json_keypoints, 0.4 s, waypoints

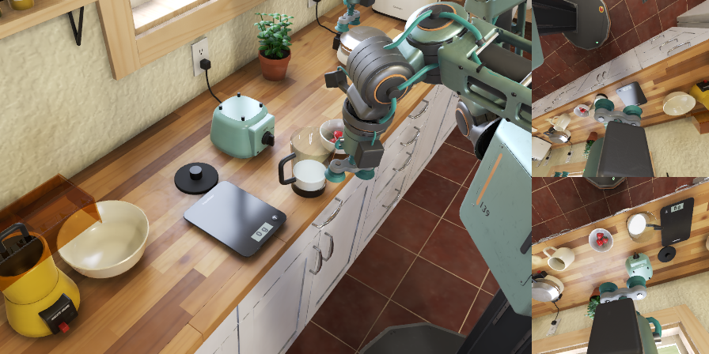R 329 -480 422, 4 0 -100, 74 67 3, 40. L 454 -10 410, 3 -8 -100, 100 4 3, 40. Camera 670 492 908, -12 -71 -69, -99 14 2
{"right": {"points": [324.8, -480.1, 541.8, 306.9, -500.5, 421.1, 351.5, -460.4, 422.6]}, "left": {"points": [450.0, -1.4, 529.6, 483.8, -9.1, 410.9, 423.9, -11.7, 409.1]}}

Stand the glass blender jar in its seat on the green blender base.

{"right": {"points": [332.5, -484.9, 530.5, 316.8, -505.8, 409.6, 363.0, -467.6, 411.9]}}
